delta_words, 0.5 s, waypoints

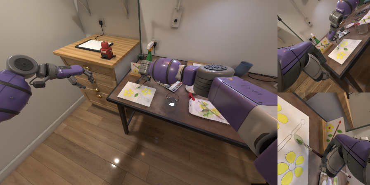R 72 457 564, 47 86 19, -45 5 89, 0, tips 18 37 106, 19 54 108, 6 45 63, -10 43 56. L -272 333 382, 20 96 20, -69 28 -67, 32, tips 15 -23 124, 21 -70 126, 4 -70 125, -13 -71 122. Base. Camera 522, 0 72 69, 100 0 0

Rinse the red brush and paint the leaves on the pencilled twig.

R right 7 down 1 away 18 tipaway 0t501511495i503487490m500500500r500500500 L right 0t500500500m500500500r500500500 B500500500
